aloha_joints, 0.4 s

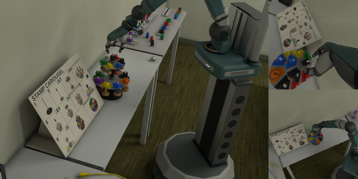R joints 9 22 110 11 -9, 619 -77 269, 0 -9 -100, 100 -3 0, 31, tips 15 15 124, 15 79 125, 7 44 72. Torso joints 702. Base. Camera 1074 1407 1071, -31 -77 -55, -95 31 9
[0.154, 0.384, 1.918, 0.185, -0.152, 0.33, 0.015, 0.015, 0.124, 0.015, 0.079, 0.125, 0.007, 0.044, 0.072, 0.702, 0.000, 0.000, 0.000]

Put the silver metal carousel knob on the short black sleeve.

[0.293, 0.267, 2.097, 0.124, -0.119, 0.33, 0.015, 0.014, 0.124, 0.016, 0.079, 0.125, 0.006, 0.044, 0.073, 0.701, 0.000, 0.000, 0.000]
